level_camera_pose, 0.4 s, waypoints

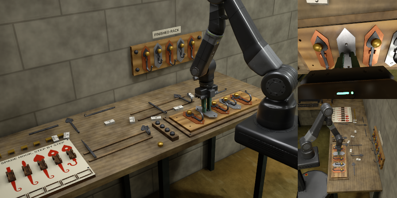R 250 728 1370, 3 100 -6, 84 1 54, 20. Base. Camera 1572, -2 43 90, 100 5 0
R563682593503600494584501554020 B500500500

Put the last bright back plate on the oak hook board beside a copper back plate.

R563684593503600494584501554000
